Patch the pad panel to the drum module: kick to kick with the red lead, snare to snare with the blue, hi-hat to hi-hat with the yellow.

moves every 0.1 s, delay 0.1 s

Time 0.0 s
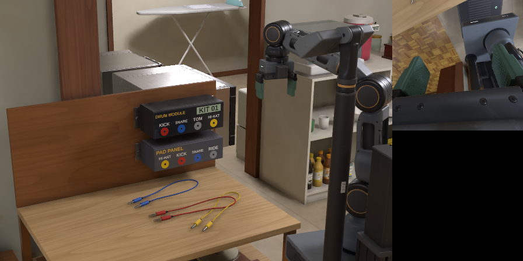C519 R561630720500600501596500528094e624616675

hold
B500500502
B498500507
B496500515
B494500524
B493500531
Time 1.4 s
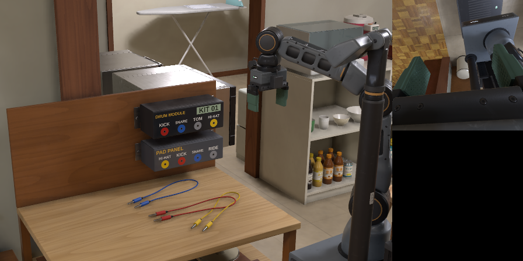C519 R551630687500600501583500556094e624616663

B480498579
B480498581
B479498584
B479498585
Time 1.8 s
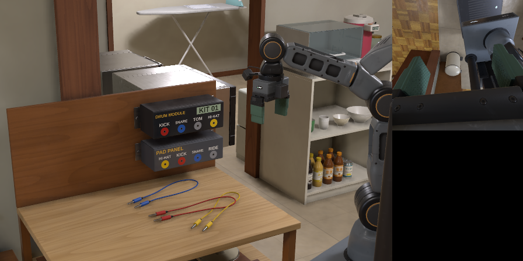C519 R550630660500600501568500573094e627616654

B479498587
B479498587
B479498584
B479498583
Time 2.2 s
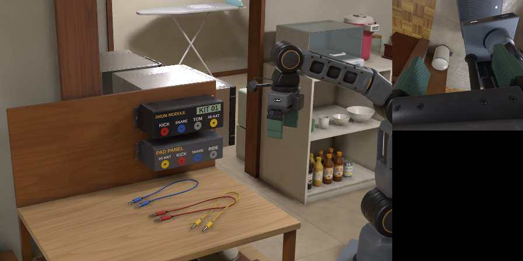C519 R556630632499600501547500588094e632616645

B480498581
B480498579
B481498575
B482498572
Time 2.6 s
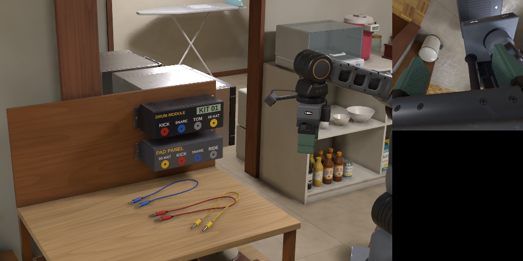C519 R568630607499600500525500597094e639616638

B483498567
B484498562
B486499556
B488499552
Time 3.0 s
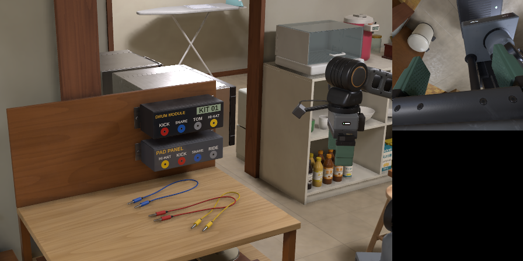C519 R583630588499600500504500600094e646616634

B489499546
B490499541
B492499532
B494499525
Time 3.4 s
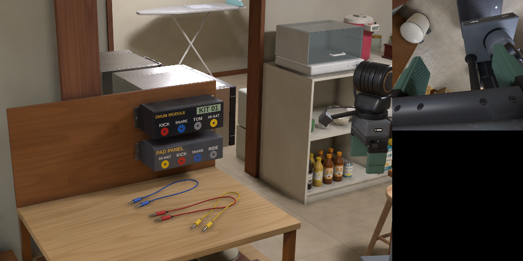C519 R595630578499600500491500600094e651616631

R499500501 B496499518
B498499511
B501499507
R499500500 B510499510
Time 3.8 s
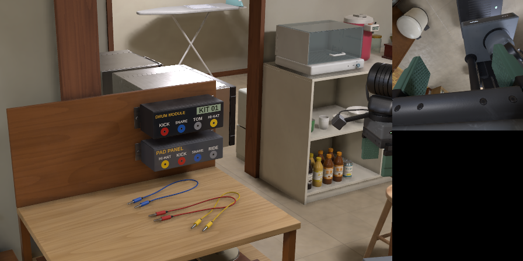C519 R601630575499600500485500599094e653616631

B523500521
B537500536
B548502549
R499500499 B557503556
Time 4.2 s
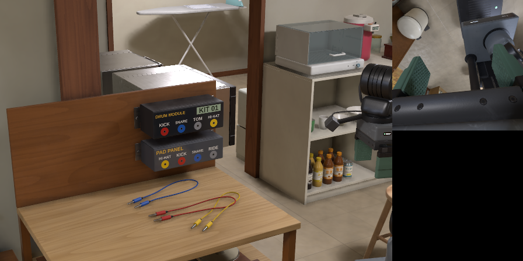C519 R594630571499600500481500598094e645616629

B562504561
R500500499 B565504561
B562504557
B558504552
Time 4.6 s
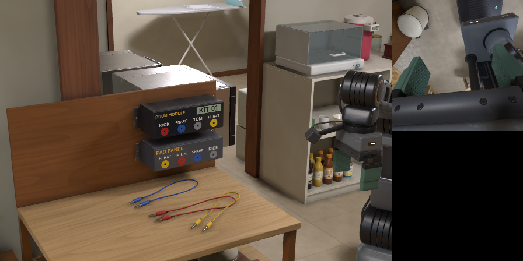C519 R580630554499600500466500594094e621616620

B550503546
B539503535
B527502524
B513502510
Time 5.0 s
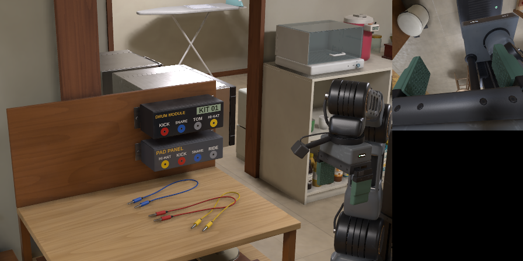C519 R571630539499600500454500589094e603616609

R500500502 B504502497
B502502489
B504501483
R499500499 B506501476
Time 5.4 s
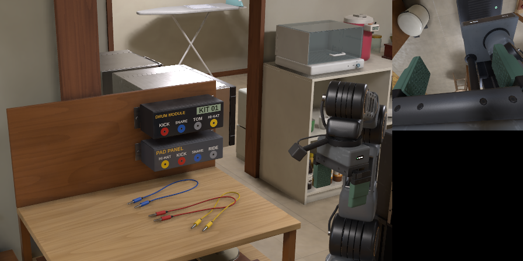C519 R569630537499600500453500588094e599616607

B508501469
B510501462
R498500500 B512501455
B514501448
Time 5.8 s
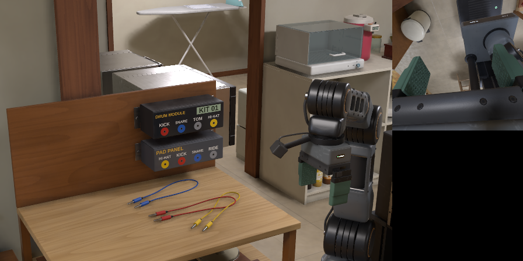C519 R559630539499600500460500592094e596616607

B515501442
B517500436
B519500430
B519500425
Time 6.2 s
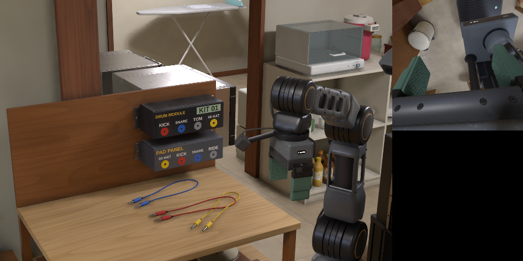C519 R542630546499600500475500597094e589616607

B520500420
B522499416
B523499411
B524499407
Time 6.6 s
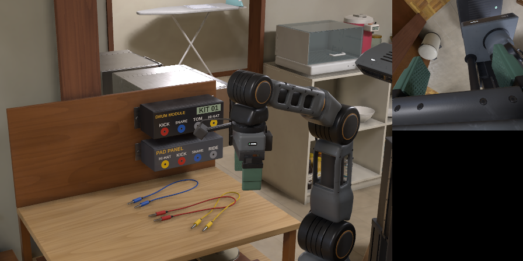C519 R522630559499600500495500600094e580616609

R500500501 B524498405
B525498404
B525498403
B525498406
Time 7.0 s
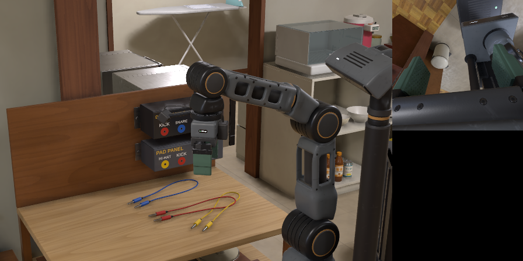C519 R501630580499600500520500598094e570616614

B525498404
B524498406
B524498408
B524497410
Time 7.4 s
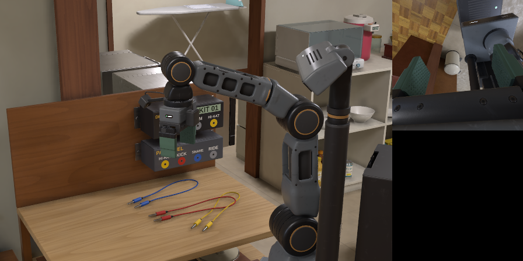C519 R486630606499600501544500590094e562616621

B523498414
B522498417
B521498424
B520498427
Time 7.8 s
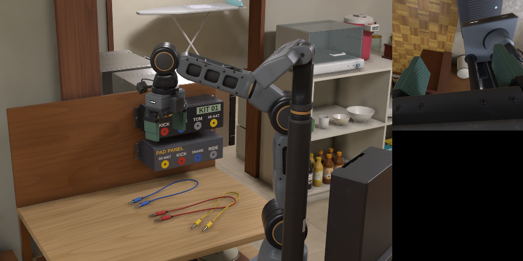C519 R479630633500600501564500576094e556616630

R500500500 B518498433
B516498440
B515498447
B514498454
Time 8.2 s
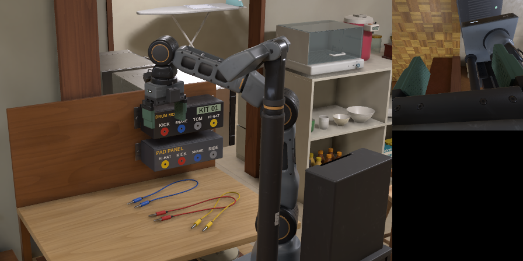C519 R478630656500600501578500562094e552616638

B511499461
B509499468
R500500499 B507499475
R500500499 B506499480
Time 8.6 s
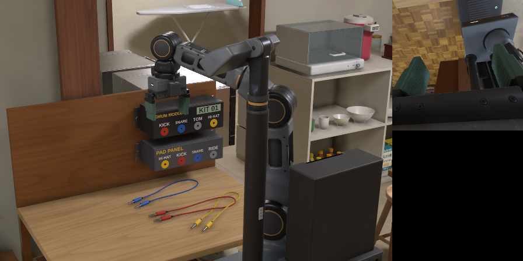C519 R479630670500600501585500552094e551616643

B504499487
hold
hold
hold
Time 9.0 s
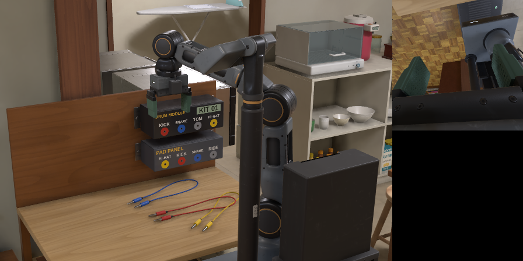C519 R480630675500600501587500549094e551616645

R497508507501502500460 B500500500
R493517515502505501460
R489528525502508501460
R486536531503511502460
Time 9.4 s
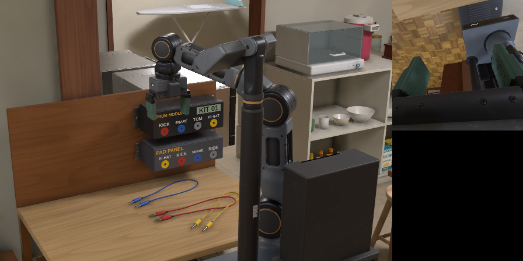C519 R478634678499600502589500546091e550616645

R484543537505512502460
R483545540506513502461
R482547541505514502500
R482547541505514502500
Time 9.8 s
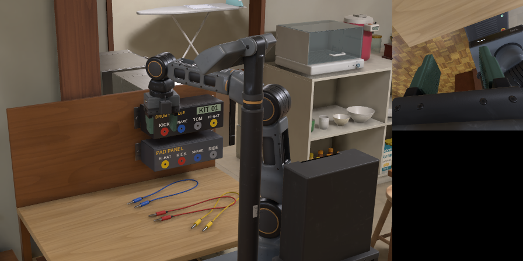C519 R472651692498600508595500530055e546616648

R482548542506514501500
R482547542506514501500
R482548541506513501500
R483547541506513500500
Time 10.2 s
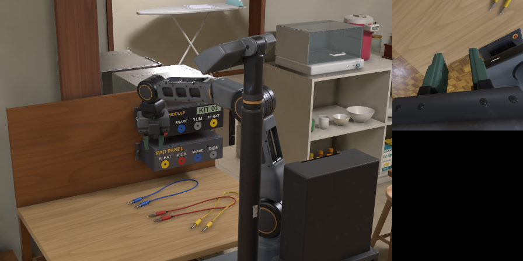C519 R465671710499599516599500510034e536618655

R482547541506514500500
R482548542506514500500
R482547541506514500500
R483547541506514500500
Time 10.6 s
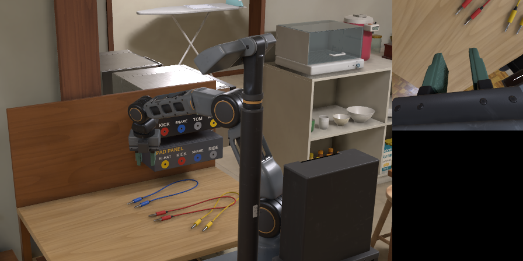C519 R458691727503597523600499491034e523625666

R483547541506513499500
R483547541506513499500
R483546540506513499500
R483545539505513499500
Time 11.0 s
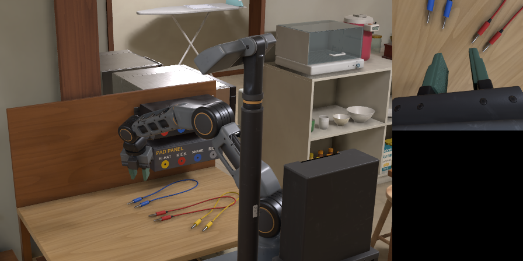C519 R451710745510595529596499471034e509638679

R485540535505512499500
R487534529504510499500
R491524521503507499500
R494517515502504499500
